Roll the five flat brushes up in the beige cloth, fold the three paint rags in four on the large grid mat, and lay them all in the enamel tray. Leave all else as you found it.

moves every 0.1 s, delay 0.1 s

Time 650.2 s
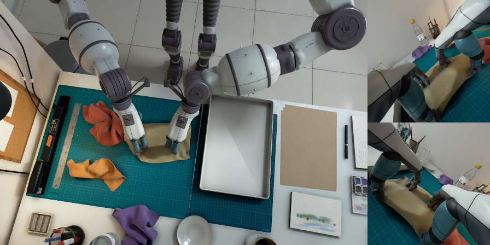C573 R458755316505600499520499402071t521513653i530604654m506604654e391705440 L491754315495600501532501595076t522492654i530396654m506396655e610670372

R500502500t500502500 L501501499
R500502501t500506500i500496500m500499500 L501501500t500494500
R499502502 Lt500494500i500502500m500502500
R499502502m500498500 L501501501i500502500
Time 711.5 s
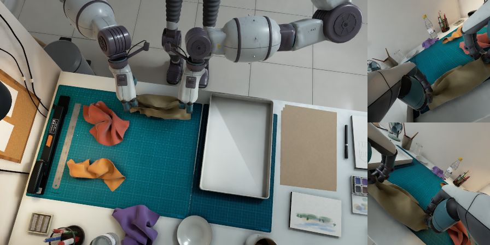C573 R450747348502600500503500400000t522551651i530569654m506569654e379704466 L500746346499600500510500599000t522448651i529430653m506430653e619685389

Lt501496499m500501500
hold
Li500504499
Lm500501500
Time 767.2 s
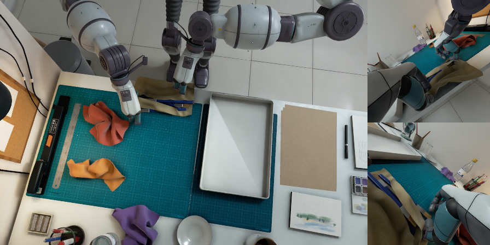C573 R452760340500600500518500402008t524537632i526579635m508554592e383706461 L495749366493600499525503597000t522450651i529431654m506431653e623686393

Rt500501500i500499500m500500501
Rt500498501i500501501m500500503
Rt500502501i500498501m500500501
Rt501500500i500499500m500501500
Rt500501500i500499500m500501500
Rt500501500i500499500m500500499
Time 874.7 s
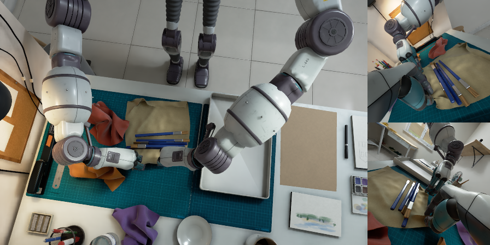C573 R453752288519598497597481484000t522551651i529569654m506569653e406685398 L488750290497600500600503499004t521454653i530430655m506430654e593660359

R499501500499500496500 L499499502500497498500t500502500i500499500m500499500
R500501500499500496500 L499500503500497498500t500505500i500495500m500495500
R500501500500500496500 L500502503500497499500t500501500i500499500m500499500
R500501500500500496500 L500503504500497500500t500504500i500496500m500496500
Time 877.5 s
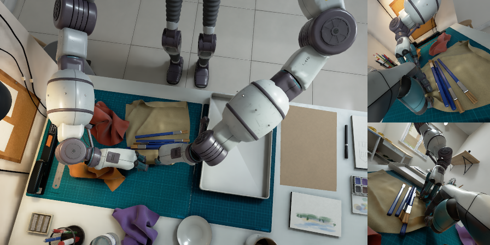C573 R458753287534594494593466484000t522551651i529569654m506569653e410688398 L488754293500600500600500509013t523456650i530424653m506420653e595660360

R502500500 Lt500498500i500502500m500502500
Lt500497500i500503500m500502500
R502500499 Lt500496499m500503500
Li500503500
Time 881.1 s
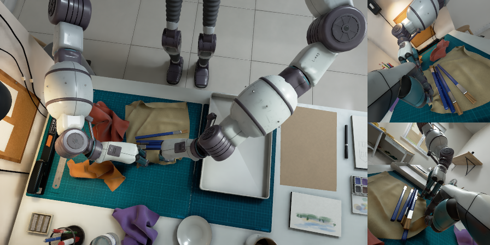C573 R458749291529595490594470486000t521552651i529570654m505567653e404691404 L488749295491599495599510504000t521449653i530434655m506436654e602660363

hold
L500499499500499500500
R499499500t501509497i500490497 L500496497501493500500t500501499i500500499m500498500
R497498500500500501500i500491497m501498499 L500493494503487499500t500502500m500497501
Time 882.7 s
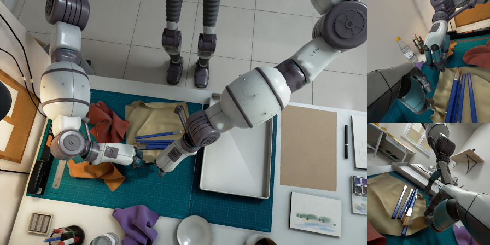C573 R455747290526596494595473485000t522551652i530569654m506567653e404688403 L483745289494600505568501573017t521461653i530423655m505423654e600651358

R498499499501500501500 L495500496502481500500t500504500i500496500m500495500
R498498499501500501500 L495500495503482499500t500502500i500499500m500499500
R498499499502500501500 L495500495503482499500t500505500i500495500m500496500
L495500496502483500500t500507500i500493500m500493500
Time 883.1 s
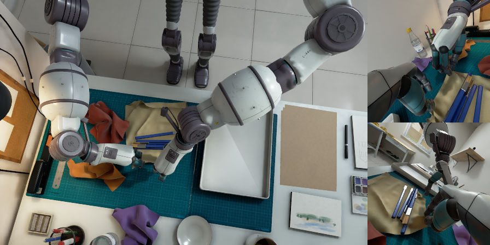C573 R455746290525597495595475484000t522551652i530569654m506567653e403687402 L481745287492599507549498587024t521464653i530420655m505419654e596655358

R499500500 L497501498501489500500t501510500i500490500m500490500
Lt501510500i500490500m500490500
hold
Lt500504500
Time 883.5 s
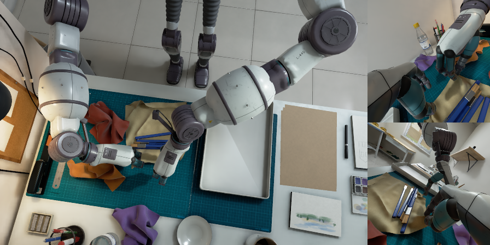C573 R454746290524597496596475484000t522551652i530569654m506567653e404687401 L480745286491599507535496594047t522475653i530408655m505408654e594658358

hold
hold
L499501500t500499500i500501500m500501500
R499499500500500498500 L494503501502496500500e492500498
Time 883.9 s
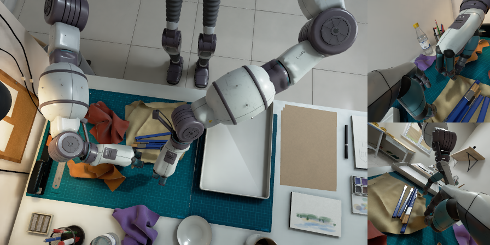C573 R454746290524597496596475484000t522551652i530569654m506567653e404687401 L480745286491599507535496594051t521478653i530407655m505407654e594658358

R498499500499500497500 L490506502503492500500t500498500e485503498
R497499500499500496500 L486507502504490500500t500496500i500502500e482506498
R497499500499500495500 L487508502504490500500t500499500i500501500m500501500e483508499
R498500501499500495500 L487508502504490500500t500498500i500502500e482508499
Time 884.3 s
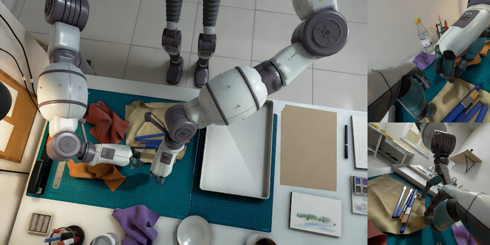C573 R454746290529596495594471484000t522551652i530569654m506567653e404687401 L476747287490599511524492597046t522475653i530408655m505407654e589659358

R498499500499500495500 L488506501503491500500t500495499i500504499m500503499e484506499
L492505501502494500500t500499500i500501500m500501500e488504500
R499500500500500498500 L497506501502498500500t500501500
R500498500500500498500 L500505499
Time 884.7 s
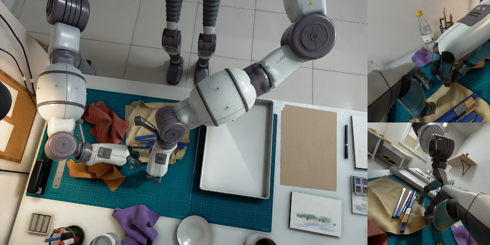C573 R453746290534594494593465484000t522551652i530569654m506567653e404688402 L472750288488598514514487598042t522472653i530411654m505409654e582662357

R500499500500500498500 L500505500501500500500
R499500500 L500506501502500500500
R499500500500500499500 L500504500t500499500i500501500m500502500
L500503501501500500500m500501500
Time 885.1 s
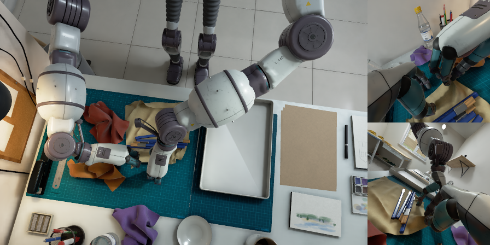C573 R453745290536593494592463485000t522551652i530569654m506567653e405688402 L472752288488598517514485598044t522474653i530410655m505409654e581663358

R500500501 L501502503t500495500i500503500m500501500
L501501503501500499500t500498500m500502500
L501500502t500497500i500505500m500505500
R500500501 L500500502501500500500t500497500i500505500
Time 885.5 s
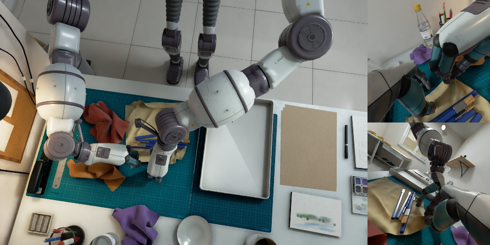C573 R453745290537593494592463484000t522551652i530569654m506567653e404688402 L472753289489598518514484598038t522471653i530413655m505411654e581663358

L500501502501500500500i500505500m500505500
R500500501 L500501503501500500500t500497500i500504500m500505500
L500500503501500500500t500497500i500504500m500505500
R500500501 L501500503501500500500t499497500i500504500m500505500
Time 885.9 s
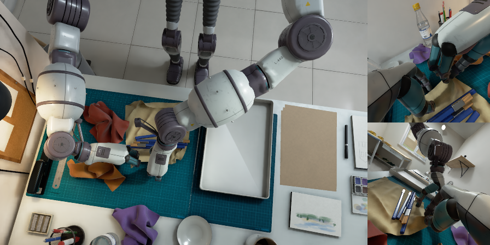C573 R453745290537593494592463484000t522551652i530569654m506567653e404688402 L472753289489598519514483597030t522468653i530418655m506417654e581663358

L501500503501500500500t499496500i500504500m500505500
R500500501 Li500503500
R500500501 L500500502t500496500i500504500m500504500
R500500501 L500500502t500496500
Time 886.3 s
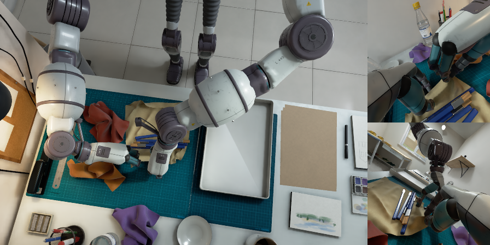C573 R453745291537593494592463484000t522551652i530569654m506567653e404689403 L472753291489597520514482597020t521464653i530423655m506423654e582663358

R500500501 L500501502t500496500i500503500m500503500
R500501502 L500501502t500496500i500502500
L500500502t500496500i500503500m500503500
L500500502t500496500
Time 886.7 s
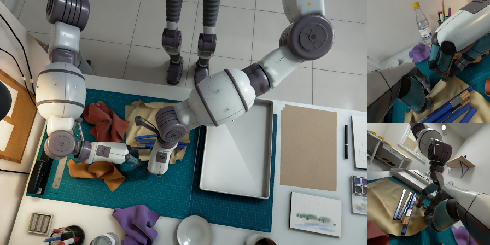C573 R453745291537593494592463485000t522551652i530569654m506567653e404689403 L472753292489597520514482597012t521459653i530427655m506427654e582663358

R500500501 L500500502t500499500m500501500
L501501502t501494498i500505498m500503499
R500500502 L501501502t501490497i500508498m500504499
Lt501490497i500507498
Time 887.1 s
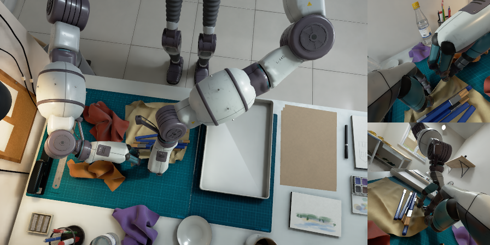C573 R453745292537593494592463484000t522551652i530569654m506567653e403689404 L472753292489597520514482597004t522454652i530431654m506430654e582664358

hold
Lt500494498i499504498m500502499
hold
hold
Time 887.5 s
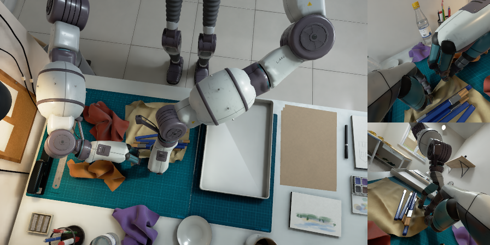C573 R453745292537593494592463484000t522551652i530569654m506567653e403689404 L472753293489597520514482597000t522450651i530433653m506433653e583664359

Li500505499
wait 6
R501499501499500500500 L500497501498501500500
R501498503498500500500 L500494503497501500500
R500497504497500500500 L501493504496501501500
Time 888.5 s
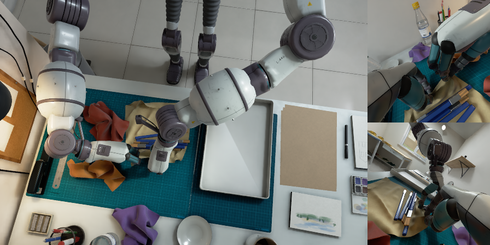C573 R453745292537593494592463485000t522551652i530569654m506567653e403690404 L472753292489597520514482597000t522450651i530433654m506433653e583664359

R500497504497500500500 L501493503496501501500
R500497504497500500500 L502494503497501501500e507496500
R500498504498500500500 L501494503497500501500e506495499
R500497504498500501500 L501494504497501500500e507497500
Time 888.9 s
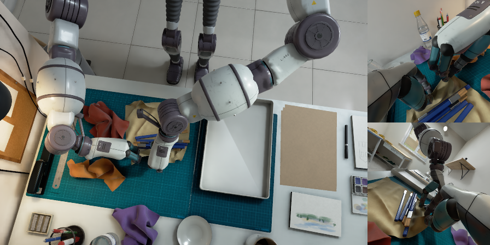C573 R453744293537593491592462486000t522551652i530569654m506567653e401691408 L473750294488598515516487598000t522450651i530433654m506433653e586663359

R501498505497500501500 L501495506497501500500
R502497506497500501500 L502494505497501500500
R501496506497500501500 L502494505497501501500
R501497506497500501500 L501495506497501501500
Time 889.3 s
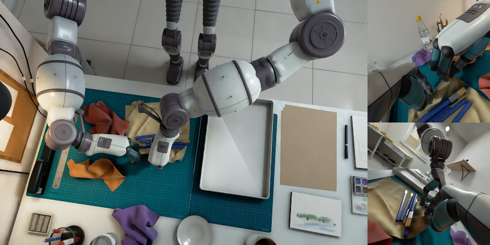C573 R454743295535593486592463487000t522551652i530569654m506567653e399693411 L473748295488599510517493598000t522450651i530433654m506433653e589662359

R501498505497500501500 L501496506497501501500
R501498506497500501500 L501496506497501501500
R501497507497500501500 L502497506497501501500
R501497508496500501500 L502497507497501500500
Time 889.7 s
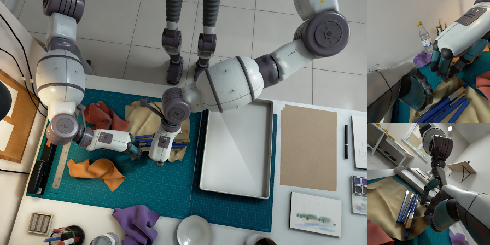C573 R454742297533593482593465489000t522551652i530569654m506567653e396694415 L474746298487599505519497598000t522450651i530433654m506433653e593663360

R501497508496501500500 L502497506496501500500
R501498508497501500500 L501497506496501501500
R501498507497501501500 L502498507497501501500
R502498507496500501500 L502496507497501501500
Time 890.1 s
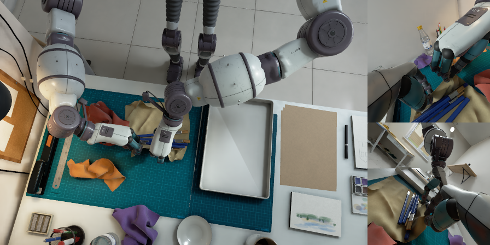C573 R454741300532592477593465490000t522551652i530569654m506567653e393696421 L475745300486599500520503598000t522450651i530433654m506433653e595664362

R501499507497500501500 L502497506497501501500e506499502
R501499504 L500499504
R500499501499500500500 L500499501499501500500
hold
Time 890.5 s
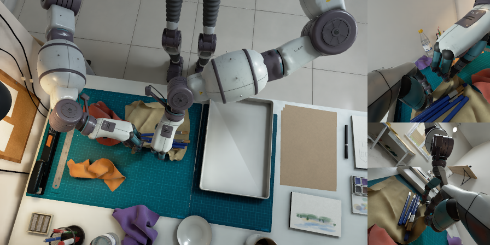C573 R455739303531591473594466491000t522551652i530569654m506567653e392697424 L475743302485599496521507598000t522450651i530433654m506433653e598664363

hold
R500499500 L500500500
hold
hold
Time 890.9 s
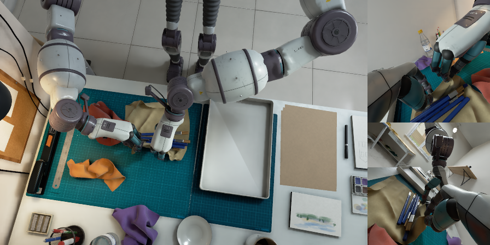C573 R455740303531591473594466491000t522551652i530569654m506567653e392698424 L475743302485599496522507597000t522450651i530433654m506433653e598664363

hold
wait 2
R501500503499501500500 L501499502498500500500
R502500506497502501500 L502497505497501501500
R502501507496502501500 L503496507497501501500
